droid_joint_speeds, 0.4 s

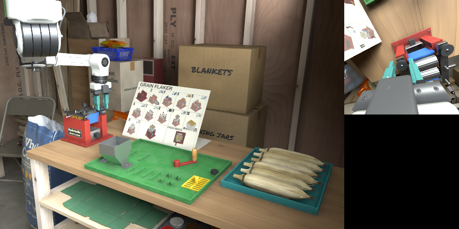R joints -64 77 92 66 -79 -84 99, 843 269 160, -1 0 -100, -98 20 1, 38. Torso joints 555. Base. Camera -237 -798 544, 82 50 -27, 52 -85 2

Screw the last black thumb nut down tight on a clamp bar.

[-0.01, 0.05, -0.04, 0.05, -0.02, -0.06, -0.03, 0.59, 0.000, 0.000, 0.000, 0.000]
